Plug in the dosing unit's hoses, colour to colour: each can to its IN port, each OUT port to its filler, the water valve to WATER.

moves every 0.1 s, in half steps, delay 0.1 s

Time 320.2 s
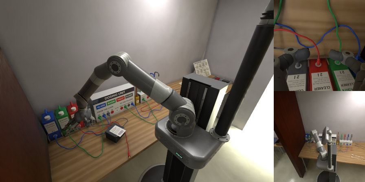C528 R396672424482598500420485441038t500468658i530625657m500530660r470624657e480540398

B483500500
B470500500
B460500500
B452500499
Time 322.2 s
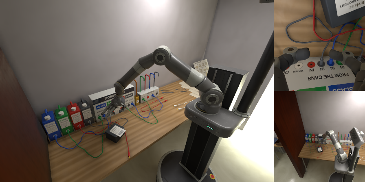C528 R454672468482598500420485442038t500468658i530625657m500530660r470624657e537540441

R508502479500528500500
R513502467501546499500
R516504458500560497500
R518506451500568497500
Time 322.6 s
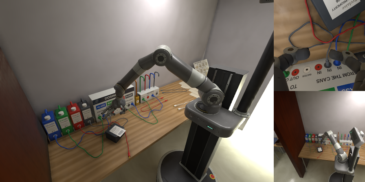C528 R456672464483598504410486460038t500468658i530625657m500530660r470624657e536538434

R520506450500570497500
R521506449501570499500
R522508450500572497500
R520508450499572499500
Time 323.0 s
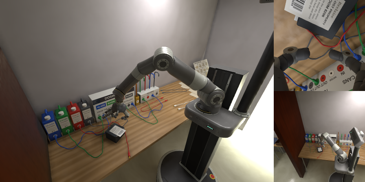C528 R461674451489599513403487519038t500468658i530625657m500530660r470624657e535539415

R520508450499570499500
R521506452500570497500
R522506450499572499500
R521508449499572499500
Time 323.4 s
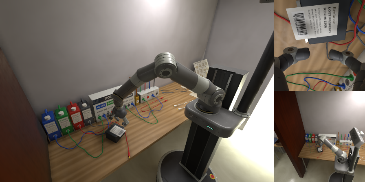C528 R465675442497599515423488563038t500468658i530625657m500530660r470624657e534543398

R521508452499570499500
R520508450499570499500
R520506450497570500500
R520506450497572500500
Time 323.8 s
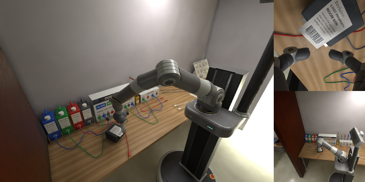C528 R470677431506599513469489594038t500468658i530625657m500530660r470624657e535547386

R522508450497572500500
R522508450497570500500
R521506452497570500500
R521506452497570500500e514520458
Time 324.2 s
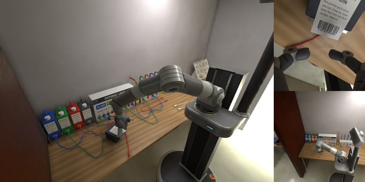C528 R475679418511599506530491595038t500468658i530625657m500530660r470624657e538551377

R520508450497570500500e516518456
R521508449499572501500e519514459
R521506452499572501500
R521506452500570500500
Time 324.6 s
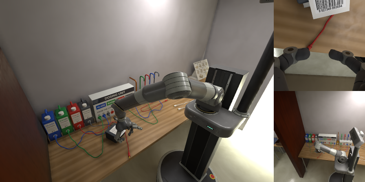C528 R480680406511599498577493564038t500468658i530625657m500530660r470624657e541555367

R520510450500568500500
R518530460499556501500
R513548472499542501500
R506554486500524500500
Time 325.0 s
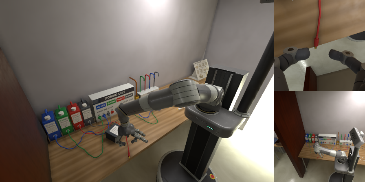C528 R484685397508599493597494521038t500468658i530625657m500530660r470624657e547559358

R500546494
R500524500
R503506500
R501500499
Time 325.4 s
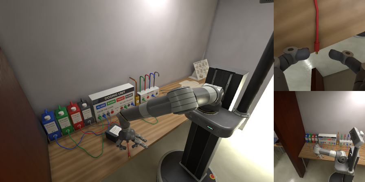C528 R484693396507599493599494515038t500468658i530625657m500530660r470624657e545565356

hold
hold
hold
R499518501t500506500m500495500
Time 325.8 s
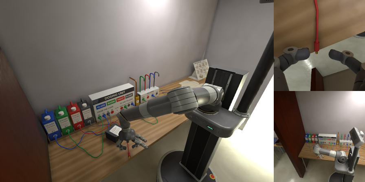C528 R485693395507599493599494515038t500468658i530625657m500530660r470624657e545565356

R496536501500498500500
R497544503t500506500m500495500
R497542503499498501500m500495500
R499536501t500502500m500495500
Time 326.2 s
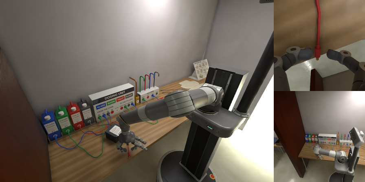C528 R484701396508599492598494516028t500474658i530625657m500525660r470624657e543570356

R500528500t500502500m500495500
R500516500500500500500t500503500m500495500
Rt500504500m500495500
Rt500504500m500495500
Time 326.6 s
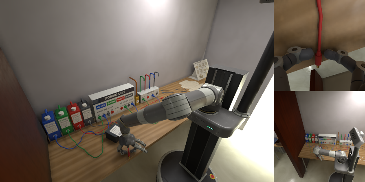C528 R484706396507599492598494517020t500476658i530625657m500519660r470624657e541574357

Rt500504499m500495500
Rt500504499m500495500
Rt500504499m500495500
Rt500504500m500495500
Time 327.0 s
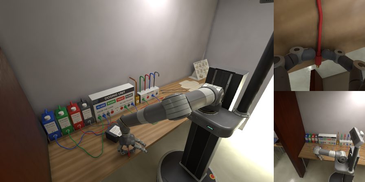C528 R484706396507599492598494517010t500480658i530625657m500513660r470624657e541574357

Rt500504500m500495500
Rt500499500m500499500
Rt500503498i500498502m500494496r500497502
Rt500506496i500495504m500489493r500493506
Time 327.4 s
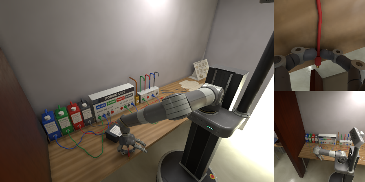C528 R484706396507599492598494517005t500482658i530625657m500511661r470624657e541574357

Rt500509495i500493506m500486491r500492506
Ri500492506m500488494r500492506
Rt500506497i500492506m500492496r500492506
R500496500t500507496i500492506m500490495r500492505
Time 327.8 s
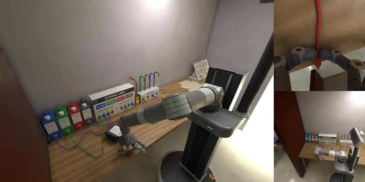C528 R484706396507599492598494517002t500483658i530618662m500508659r470616663e541574357

R500476500i500492505r500492505
R501452501t500505498i500492505m500493497r500492505
R504432504500496500500t500503499i500494504m500496499r500496503
R505422509500490500500i500499502r500500501
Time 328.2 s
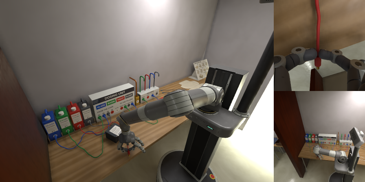C528 R484698396507599492598494517002t500483658i530608669m500508659r470606670e542570357

R511430525500476497500t500504498i500503499m500495498r500504498
R518448541500460497500i500505497r500506496
R522462548500454500500t500504498i500505497m500495497r500506496
R523470549500452500500t500504498m500494497
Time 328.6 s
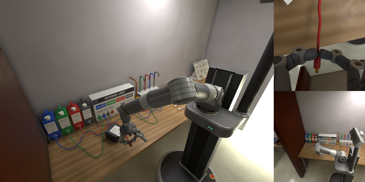C528 R486685401509599493594494535001t500484658i530609669m500508660r470609669e545557361

R526474549501450499500t500505498m500493496
R523476549501450499500i500503498m500492496
R523474549501452499500t500506497i500504497m500491495e504466526
R523472549501452499500e506466527
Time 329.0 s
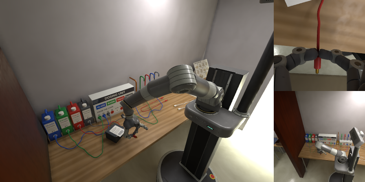C528 R492679412510599497573494568000t500484658i530614666m500508660r470613666e545548368

R523474549500452500500m500490494r500499501e507462532
R524474551500452500500t500507496m500489493
R519476551501450499500
R513480550503450500500t500508496i500499500m500487493r500499501
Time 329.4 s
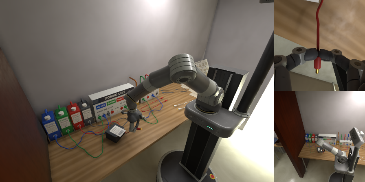C528 R498672425510599502539494592000t500485658i530617664m500508660r470613667e547539375

R503484551501452501500
R493488552500452500500t500509495i500499501m500486491
R484494554501452499500t500510494i500494504m500485490r500501499
R477498553501452499500
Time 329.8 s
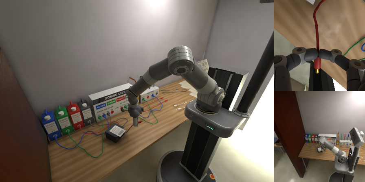C528 R497669437509599506501494600000t500485658i530617664m500508661r470612667e547533384

R473498554500452500500t500511494i500498501m500483489r500500499
R472498555501450501500r500497502
R472500555501450501500t500512493m500482488r500495503
R473500554500452500500t500512493i500506495m500481488r500494504
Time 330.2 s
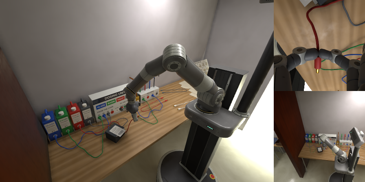C528 R491669449506599510463493593000t500485658i530608670m500508661r470611668e543533395

R472500555500452500500t500513493m500480487
R472500555500450503500t500513492i500505497m500480486r500496502
R472500552500450503500t500514492m500479485r500497502
R472502550503452503500t500514491i500504497m500478484r500497502
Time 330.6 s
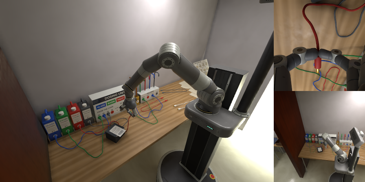C528 R486669460502599511434494575000t500485658i530608670m500508661r470606671e540533407

R470506541504452504500
R466510534504452507500t500515490i500499501m500476483r500497501
R465514526505452509500i500496502
R462518518505454512500
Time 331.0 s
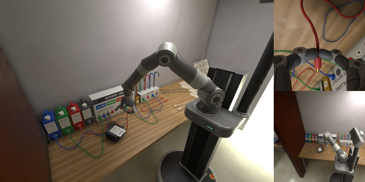C528 R477671470494599512409489540000t500485658i530612668m500508661r470602673e539534418

R461520514505454514500t500516490i500497502m500475482r500498501
R460522512503454516500t500517489i500494503m500474481r500497502
R460522512501454516500
R460522512499452517500t500518488m500472479r500497502
